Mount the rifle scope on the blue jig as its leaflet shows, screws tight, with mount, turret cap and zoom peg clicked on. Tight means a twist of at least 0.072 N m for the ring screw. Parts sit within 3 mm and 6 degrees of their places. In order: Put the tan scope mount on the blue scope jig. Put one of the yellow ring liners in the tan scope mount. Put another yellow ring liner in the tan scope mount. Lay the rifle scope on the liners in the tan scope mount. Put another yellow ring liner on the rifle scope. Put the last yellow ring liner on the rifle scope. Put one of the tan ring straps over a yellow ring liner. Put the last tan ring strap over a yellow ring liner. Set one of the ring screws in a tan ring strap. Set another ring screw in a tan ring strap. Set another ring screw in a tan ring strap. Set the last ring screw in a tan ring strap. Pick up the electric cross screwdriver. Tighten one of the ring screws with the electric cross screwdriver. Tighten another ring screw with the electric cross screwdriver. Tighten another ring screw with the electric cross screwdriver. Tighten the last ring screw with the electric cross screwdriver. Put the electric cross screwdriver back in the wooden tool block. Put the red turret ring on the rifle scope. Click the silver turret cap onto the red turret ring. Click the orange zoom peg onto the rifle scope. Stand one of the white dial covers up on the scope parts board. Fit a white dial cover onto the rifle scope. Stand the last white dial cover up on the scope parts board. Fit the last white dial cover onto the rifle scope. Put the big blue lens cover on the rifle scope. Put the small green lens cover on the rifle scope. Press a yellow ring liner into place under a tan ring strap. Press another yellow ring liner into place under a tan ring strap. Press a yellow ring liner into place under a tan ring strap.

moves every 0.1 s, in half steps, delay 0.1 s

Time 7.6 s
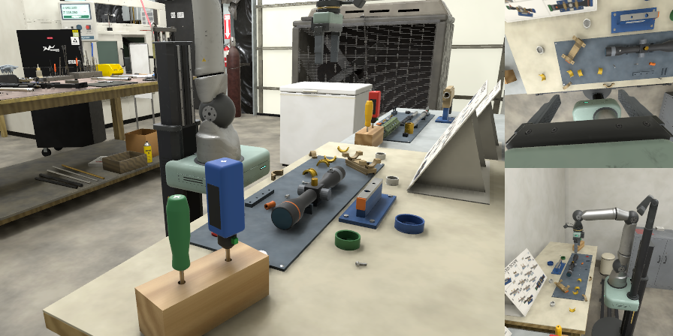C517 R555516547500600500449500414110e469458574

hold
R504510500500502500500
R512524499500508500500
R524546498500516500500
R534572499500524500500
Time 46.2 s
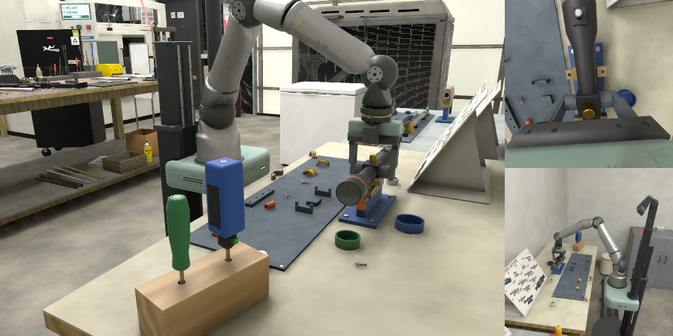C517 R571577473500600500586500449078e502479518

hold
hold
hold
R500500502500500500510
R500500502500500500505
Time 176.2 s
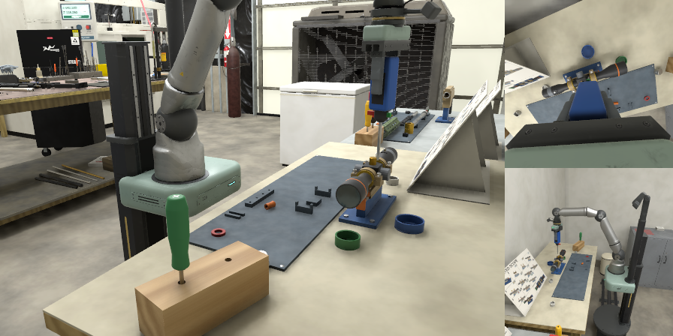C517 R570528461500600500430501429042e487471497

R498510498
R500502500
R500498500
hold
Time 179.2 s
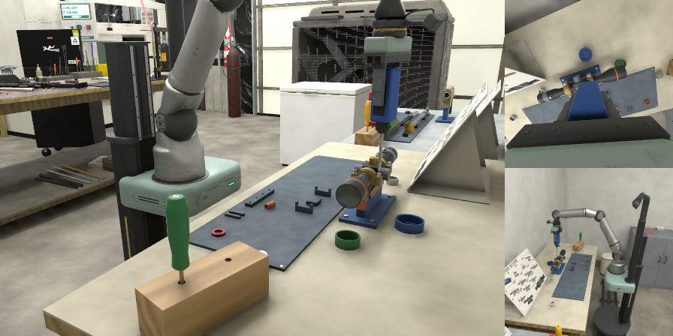C517 R570533459500600500430500429042e487472496

hold
R500502500
R500502500
R500502502
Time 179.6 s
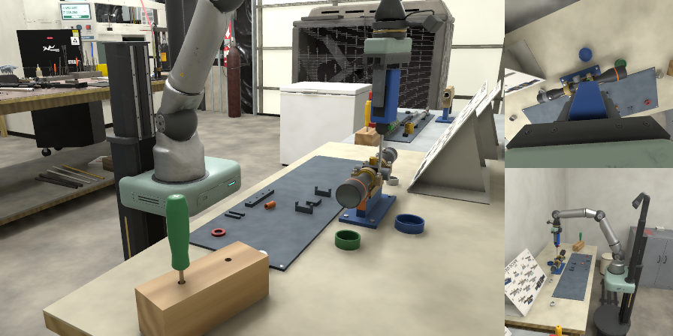C517 R570533459500600500430500429042e488472496

R500500502
R500502500
R500502500
hold
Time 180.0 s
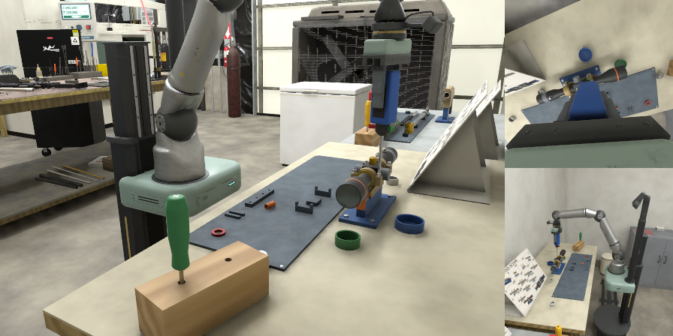C517 R570534459500600500430500429042e488472496

R500498500500500500500
hold
hold
hold
hold
hold
R500500500
hold
hold
hold
R500502500
hold
R500500500
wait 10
R500498500
R500496500
R500494500
R500492500
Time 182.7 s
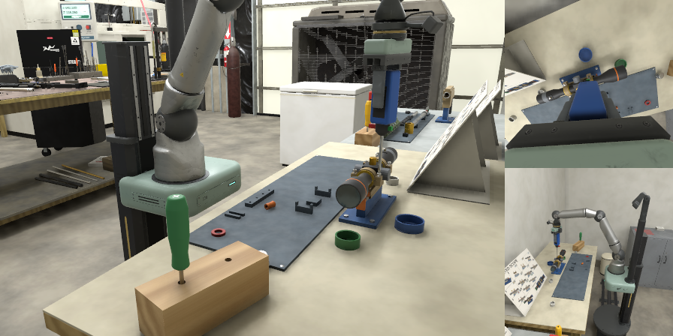C517 R570534459500600500430500429042e488472496

hold
R500496500
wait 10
R498498502
hold
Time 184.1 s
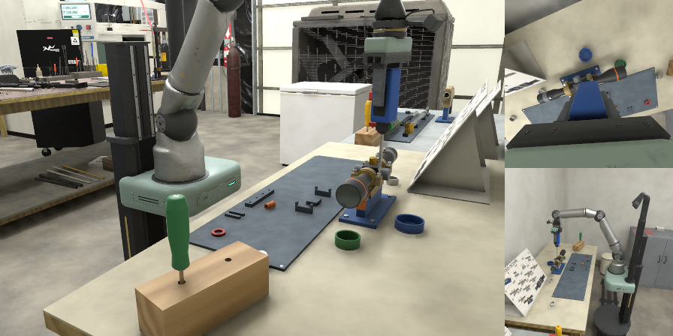C517 R570533459501600500430500429042e488472496

hold
hold
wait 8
R502498500500500502500
hold
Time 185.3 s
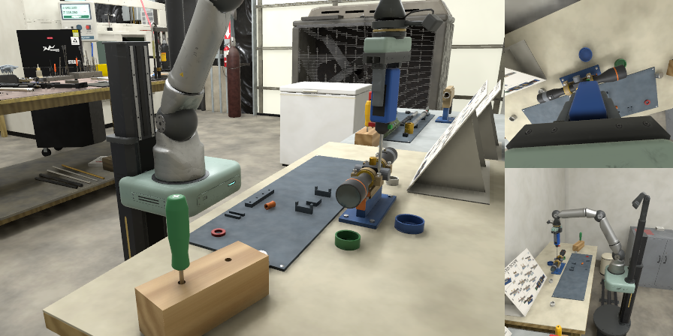C517 R570533459501600500430500429042e487472496

R502498500
hold
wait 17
R500500502
R500502502
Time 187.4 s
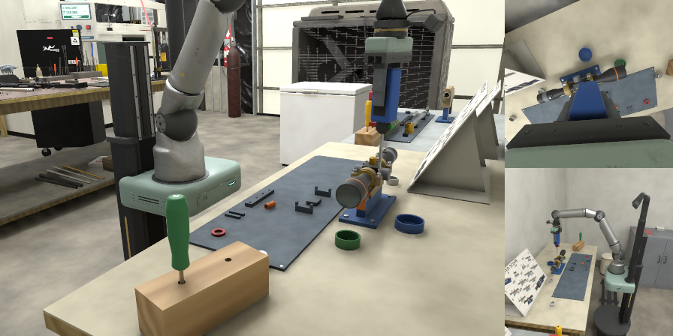C517 R571533459500600500430500429042e488472496

R500502500
R500502500
R500502500
R500502500
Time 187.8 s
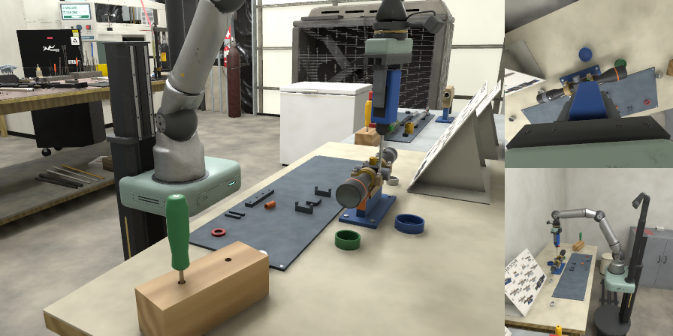C517 R571534459500600500430500429042e488472496

hold
R500502502
hold
hold
R500502500
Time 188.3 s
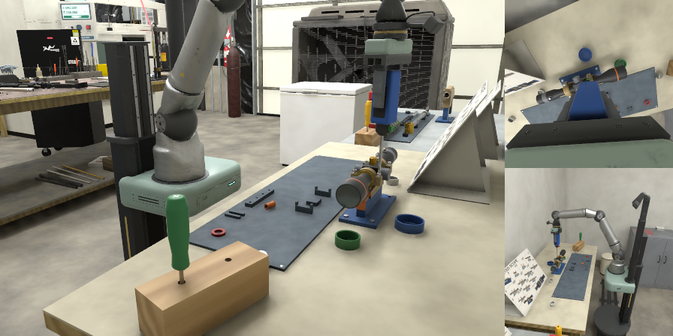C517 R571534459500600499430499429042e488472496

R500498500500500500500
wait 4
R500500500
R500504500
R500506500
hold
hold
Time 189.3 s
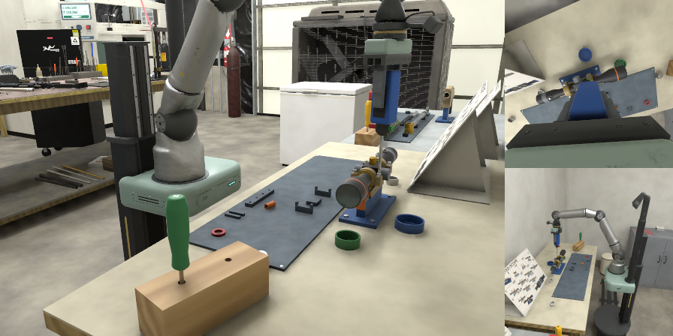C517 R571534459500600499430499429042e488472496

hold
R500508500
hold
hold
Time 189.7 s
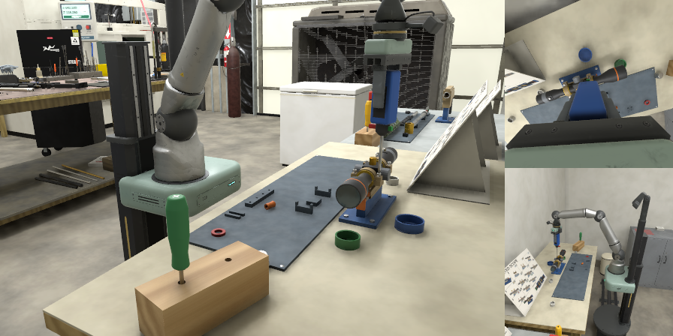C517 R571534459500600499430499429042e488472496

hold
R500506500
hold
hold
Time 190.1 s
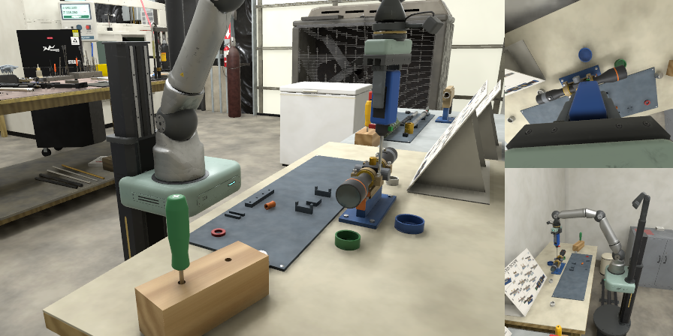C517 R571534459500600499430499429042e488472496

hold
hold
R502506500
hold
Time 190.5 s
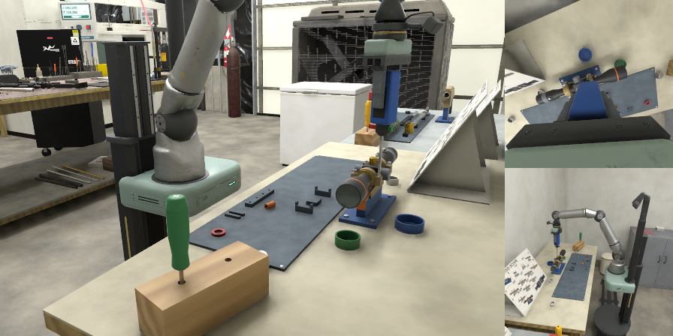C517 R571534459500600499430499429042e488472496

hold
R500508500
hold
R500506498
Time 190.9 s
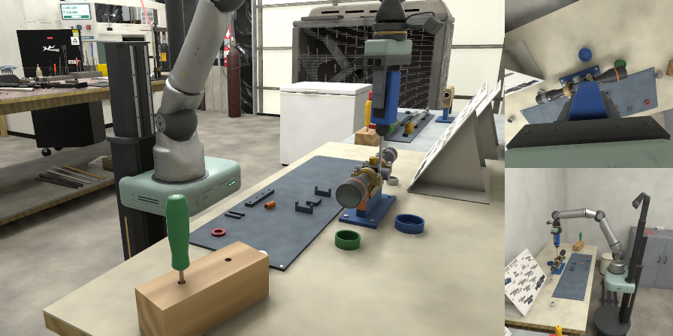C517 R571534459500600499430499429042e488472496

hold
hold
R500506500
R500498500
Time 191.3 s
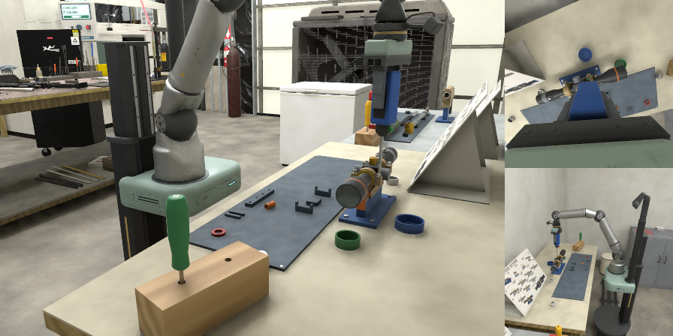C517 R571534459500600499430499429042e488472496

hold
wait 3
R500500500
R500504500
R500508500
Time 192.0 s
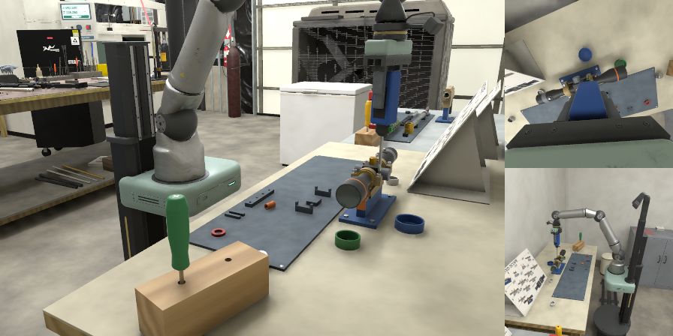C517 R571534459500600499430499429042e488472496

hold
hold
hold
hold
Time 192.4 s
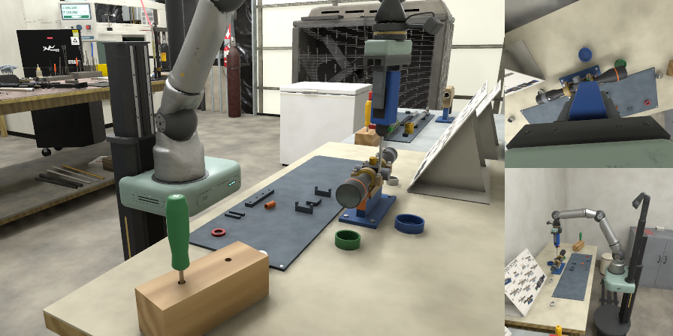C517 R571534459500600499430499429042e488472496

hold
hold
hold
hold
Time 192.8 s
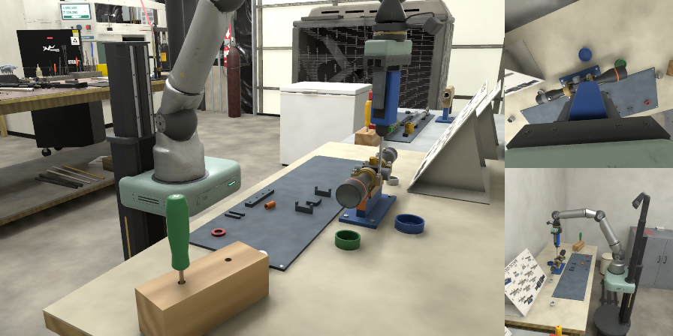C517 R571534459500600499430499429042e488472496

R500506498502500500500
hold
R500508498
hold
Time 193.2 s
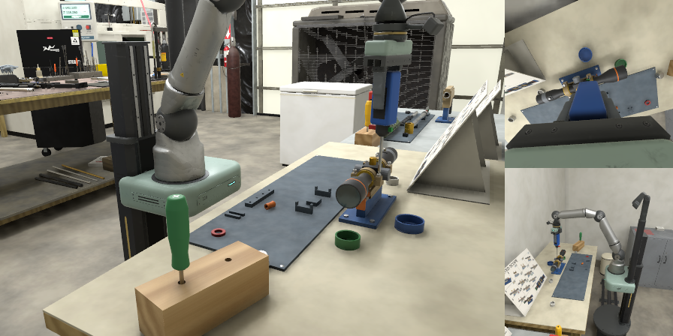C517 R571534459500600500430500429042e488472496

R500508500
hold
hold
hold
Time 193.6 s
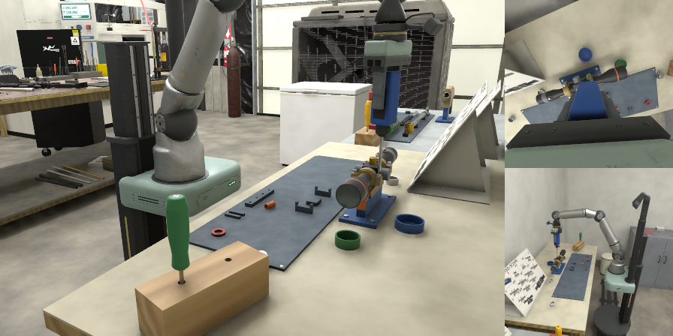C517 R571534459500600500430500429042e488472496

hold
hold
hold
hold
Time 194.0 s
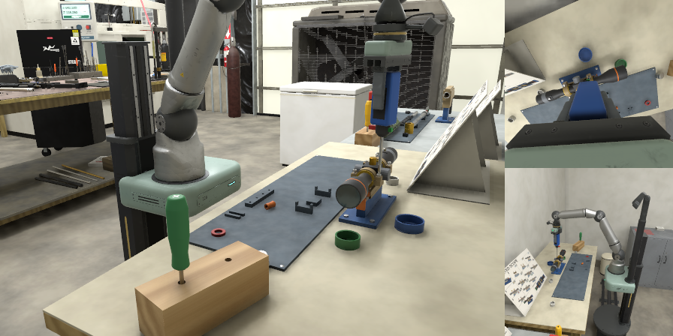C517 R571535459500600500430500429042e488472496

hold
hold
R502508500
hold
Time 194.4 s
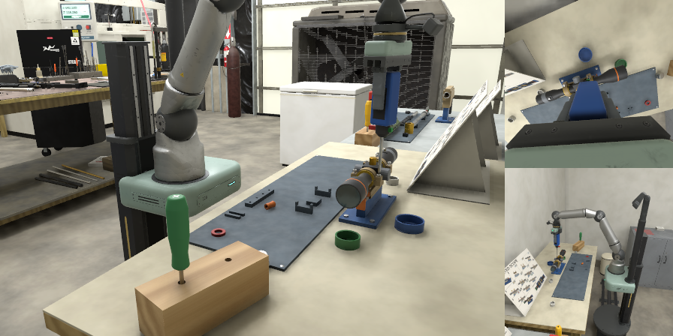C517 R571535459500600500430500429042e488472496

hold
hold
hold
hold
